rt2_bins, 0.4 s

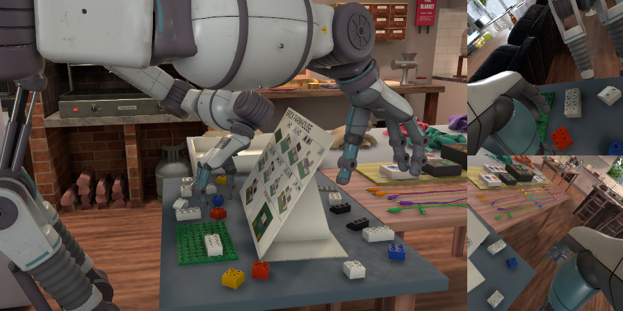R 505 -611 1013, 1 0 -100, 100 -1 1, 119, tips 21 -14 152, 30 130 154, 6 130 155. L 376 -191 842, 1 0 -100, 95 32 1, 55, tips 21 -20 153, 33 -96 155, 9 -96 155. Base. Camera -4 -1130 1224, 40 88 -26, 91 -42 -2

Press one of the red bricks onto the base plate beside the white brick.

0 128 128 128 128 128 128 0 128 128 128 128 128 128 128 128 128 132 136 123 128 128 137 137 128 128 128 128 128 128 128 128 128 128 128 128
